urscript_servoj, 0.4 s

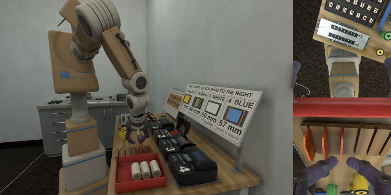R joints 30 100 -88 106 -19 17 -60, 177 -478 69, 18 40 -90, -91 42 0, 13, tips 0 -15 146, 0 14 146. L joints 132 -12 -109 79 -70 45 -87, 347 -4 363, 0 0 -100, 0 -100 0, 126, tips 0 75 146, 0 -74 147. Torso joints 608. Base. Camera -91 -974 367, 54 83 -16, 84 -55 -1
servoj([0.5270, 1.7414, -1.5374, 1.8576, -0.3338, 0.3037, -1.0501]) # right
rq_move(229) # right
set_thumb([0.000, -0.015, 0.146]) # right
set_index([0.000, 0.014, 0.146]) # right
servoj([2.2971, -0.2156, -1.8947, 1.3844, -1.2140, 0.7792, -1.5147]) # left
rq_move(0) # left
set_thumb([0.000, 0.075, 0.146]) # left
set_index([0.000, -0.074, 0.147]) # left
set_torso([0.608])
set_base([0.000, 0.000, 0.0000])

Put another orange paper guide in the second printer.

servoj([0.5118, 1.6932, -1.5513, 1.8191, -0.3177, 0.2873, -1.0548]) # right
rq_move(253) # right
set_thumb([0.000, -0.008, 0.146]) # right
set_index([0.000, 0.007, 0.147]) # right
servoj([2.2973, -0.2152, -1.8940, 1.3857, -1.2142, 0.7787, -1.5140]) # left
set_base([0.000, 0.000, 0.0001])
